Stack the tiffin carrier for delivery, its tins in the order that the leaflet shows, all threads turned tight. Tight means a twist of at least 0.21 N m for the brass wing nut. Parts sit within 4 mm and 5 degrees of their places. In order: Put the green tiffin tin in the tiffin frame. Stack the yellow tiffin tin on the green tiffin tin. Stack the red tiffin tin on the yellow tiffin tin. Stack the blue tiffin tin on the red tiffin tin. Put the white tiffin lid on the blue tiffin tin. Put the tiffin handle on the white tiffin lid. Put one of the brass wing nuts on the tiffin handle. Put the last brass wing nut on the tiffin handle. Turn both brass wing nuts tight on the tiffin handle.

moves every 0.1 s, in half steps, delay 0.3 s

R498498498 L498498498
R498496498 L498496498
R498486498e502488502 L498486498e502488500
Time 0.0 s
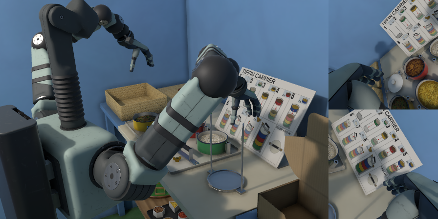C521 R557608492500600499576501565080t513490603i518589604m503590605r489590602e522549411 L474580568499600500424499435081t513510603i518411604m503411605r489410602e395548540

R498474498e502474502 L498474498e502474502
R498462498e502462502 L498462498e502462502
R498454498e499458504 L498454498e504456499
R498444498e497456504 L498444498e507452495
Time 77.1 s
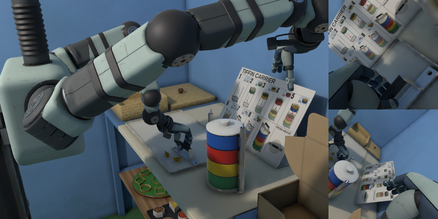C521 R568561441500599516499484599080t513490603i518589604m503590605r489590602e501524387 L512653538514599510414517452016t513477605i518448606m503449606r490448602e469544537

Lt502480493i499508496m500507497r500503499
Lt502478492i499510496r500504498
Lt502479493i500511496m501507498r501503499
L498494500
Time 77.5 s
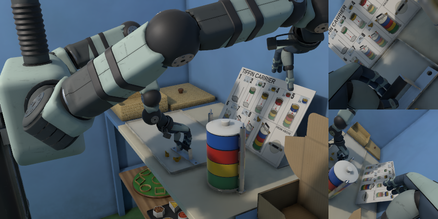C521 R568561441500599516499484599080t513490603i518589604m503590605r489590602e501524387 L511653537514599510414517452014t513477605i518450605m503451605r489451603e469544537

L498472500
L496446497t500480493m500506497
L494424489
L489408476
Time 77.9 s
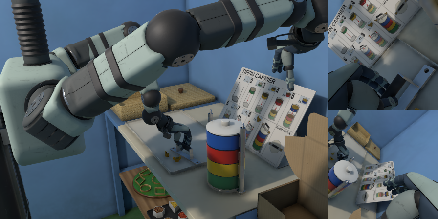C521 R568561441500599516499484599080t513490603i518589604m503590605r489590602e501524387 L511652537514599510414517452012t514475604i518450605m503451606r490452602e468542537

L487400466
L486400461500498502500
L486402457e460426470
L488402456
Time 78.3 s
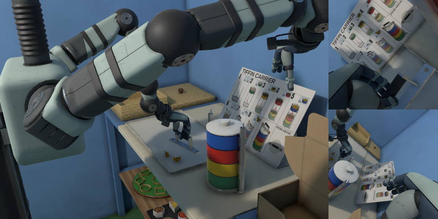C521 R568561441500599516499484599080t513490603i518589604m503590605r489590602e501524387 L510635534514599510414517452012t514475604i518450605m503451605r490452602e462526534

L497406451
L506410444
L521416438
L534424434t499480493r500502499
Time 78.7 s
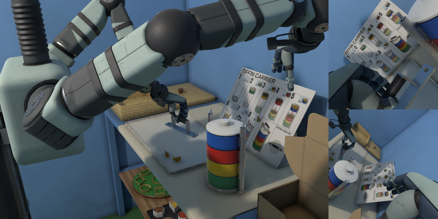C521 R568561441500599516499484599080t513490603i518589604m503590605r489590602e501524387 L508614525513599510414517451012t514475604i518450605m503451605r490452602e453510526

L546434434500500502500
L558446434
L570460438
L578470441498502500500
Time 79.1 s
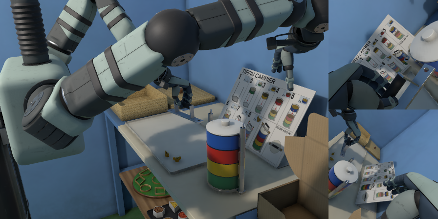C521 R568561441500599516499484599080t513490603i518589604m503590605r489590602e501524387 L514597511513599510415517451012t514475604i518450605m503451605r490452602e447503515

L582482450
L581492458
L565498469
L548498479e535540481
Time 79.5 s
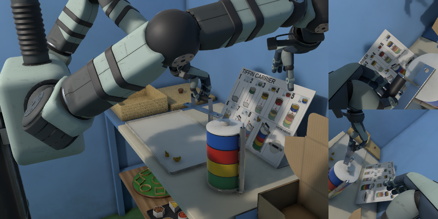C521 R568561441500599516499484599080t513490603i518589604m503590605r489590602e501524387 L530589498512599509414515451012t513475604i518450605m503451605r490452602e453507505

L524498489e525528494
Lt498480493m501507497
hold
hold
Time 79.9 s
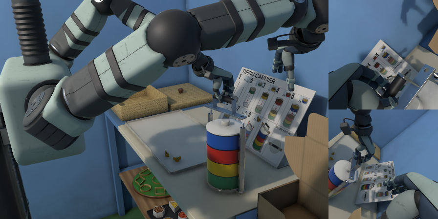C521 R568561441500599516499484599080t513490603i518589604m503590605r489590602e501524387 L543589491512599509414515451012t513475604i518450605m503451605r490452602e460514500

hold
hold
L498500502
L497504504500500502500
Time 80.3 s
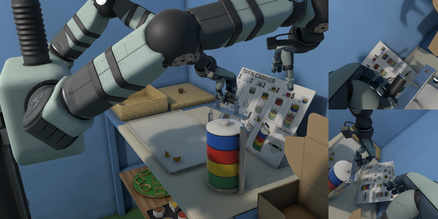C521 R568561441500599516499484599080t513490603i518589604m503590605r489590602e501524387 L543589491512599509414515451012t513475604i518450605m504451605r490451602e460514500

L495506503499502504500
L495508503499504504500
L495508503
L495508503502502502500
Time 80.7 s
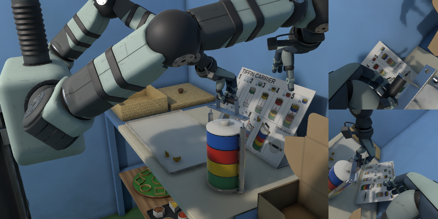C521 R568561441500599516499484599080t513490603i518589604m503590605r489590602e501524387 L544590491511599509414514451012t513475604i518450605m504451605r490451602e461515500

L496508501
L496508499
L496508501
L496508501
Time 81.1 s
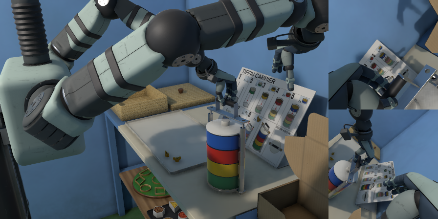C521 R568561441500599516499484599080t513490603i518589604m503590605r489590602e501524387 L543593492509599509413512453012t513475604i518450605m504451605r490451602e461516500

L498504502
L498500502
hold
hold
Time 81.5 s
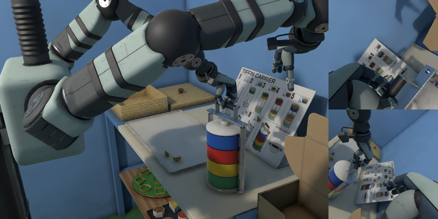C521 R568561441500599516499484599080t513490603i518589604m503590605r489590602e501524387 L543595492509599509413512453012t513475604i518450605m504451605r490451602e462516500

L496504501498498502500
L496510501
L495508503498498500500
hold
hold
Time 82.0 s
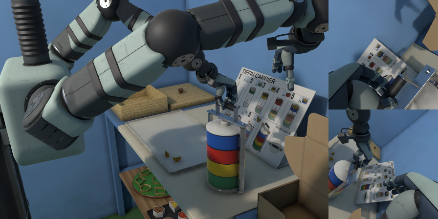C521 R568561441500599516499484599080t513490603i518589604m503590605r489590602e501524387 L543596492508599508413511452012t513475604i518450605m504451605r490451602e463517500

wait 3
L496500501
Lt500480493
hold
hold
L496502501t500490497i499505498m500504498r500501500
L496504501t499500500i500501500m500501500r500500501
Lt500501500i500499500m500499500r500499500
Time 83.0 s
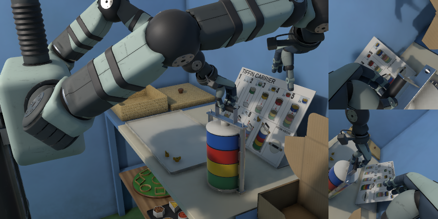C521 R568561441500599516499484599080t513490603i518589604m503590605r489590602e501524387 L543597492509599508413511452012t513475604i518450605m504451605r490451602e463517500

L496498501
L498474502t500501500i500499500m500499500r500499499
L498446502500500500500i500499500m500498500r500498500
L496430501t500504500i500495500m500495500r500494500
L496434499t500507500i500491500m500490500r500490500
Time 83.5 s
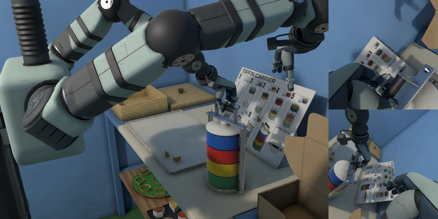C521 R568561441500599516499484599080t513490603i518589604m503590605r489590602e501524387 L543595492508599508413511452016t513478605i518449606m503449606r490450602e462517500

L498458502t500509500i500488500m500488500r500490500
L498484502t500510500i499488500m500487500r500489500
Lt500508500i499491500m500490500r500490500
Lt500504500
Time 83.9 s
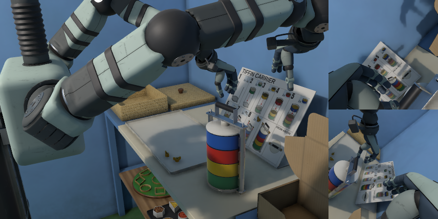C521 R567561441500599516499484599080t513490603i518589604m503590605r489590602e501524387 L543583492508599508413511452030t513483605i518441606m503441606r490441602e458512500

Li500497500
Li500498500m500500499
Lt500504501i499494501m500507498r500503499
Lt500511500i497487500m500522485r500517492
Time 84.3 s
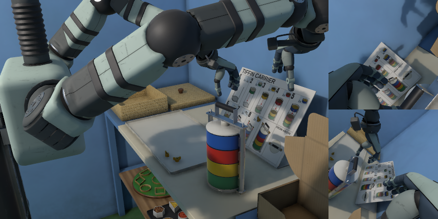C521 R568561441500599516499484599080t513490603i518589604m503590605r489590602e501524387 L543583492508599508413511452046t512490605i517432606m503431606r490432602e458512500

Lt500517499i496483498m501529469r501533474
Lt500516498i496485497m502524464r502531461
Li498491498m502511472r502517462
Lm501503486r501504477
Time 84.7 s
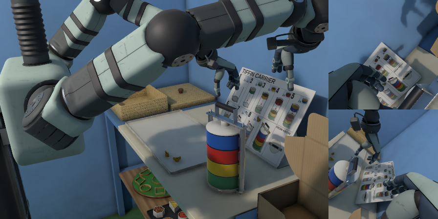C521 R568561441500599516499484599080t513490603i518589604m503590605r489590602e501524387 L543583492508599508413511452051t512499605i515420606m504452591r490449594e458512500

Lm500501494r501501493
Lr500500498
Lm500500499
Rm500498500
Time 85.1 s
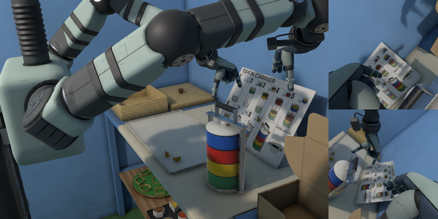C521 R568561441500599516499484599080t513490603i518589604m503590605r489590602e501524387 L543583492508599508413511452060t512510603i513411604m505463563r492467557e458512500

Ri498500500m500483498r500489501
Ri496500500m500460486r500467495 Lr500500499
Ri496500500m501452466r501448474
Ri497500500m502465461r502456458
Rm502485471r502477459
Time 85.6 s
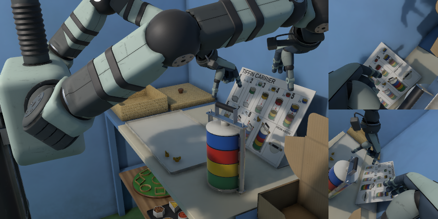C521 R568561441500599516499484599078t513490603i516589604m503571603r489577603e501524387 L543583492508599508413511452060t512510603i513411604m505463562r492466556e458512500

hold
Rm500499496r500500492
Rr500500497
Rm500500499 Le509510507
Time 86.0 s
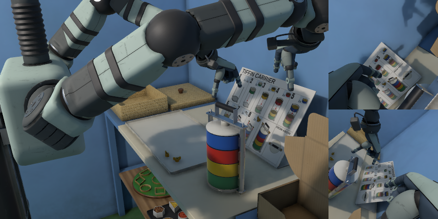C521 R568561441500599516499484599060t513489603i513589604m505537564r492534558e501524387 L543583492508599508413511452060t512510603i513411604m505463562r492467555e458512500

Le516514517
Le517516519
hold
hold
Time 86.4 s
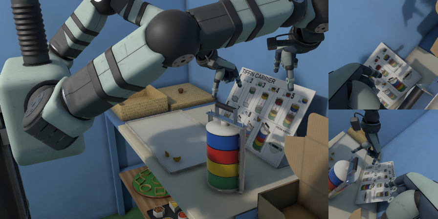C521 R568561441500599516499484599061t513489603i513589604m505536563r492534555e501524387 L543583492508599508413511452060t512510603i513411604m505463562r492467555e459513502

hold
hold
hold
hold
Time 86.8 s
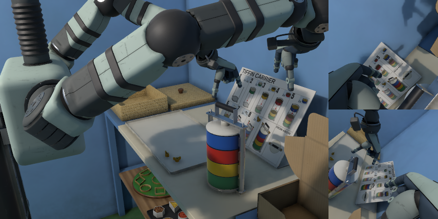C521 R568561441500599516499484599061t513489603i513589604m505537562r492534555e501524387 L543583492508599508413511452060t512510603i513411604m505463562r492467555e460514503

B504496503
B513486508
B523474515
B532466520
L511506494 B536462522
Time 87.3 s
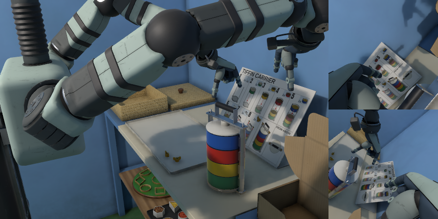C521 R568561442500599516498484599061t513489603i513589604m505537562r492534555e504524386 L544582492508599508414511451060t512510603i513411604m505463562r492467555e462514502

B535463521
B529469519
B520479513
B508491505
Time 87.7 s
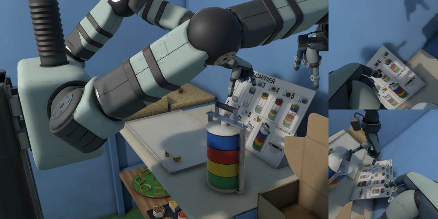C521 R588562442498599516492484598061t513489603i513589604m505537562r492534555e527525384 L561584491507599509416511446060t512510603i513411604m505463562r492467555e478514496

hold
hold
hold
hold
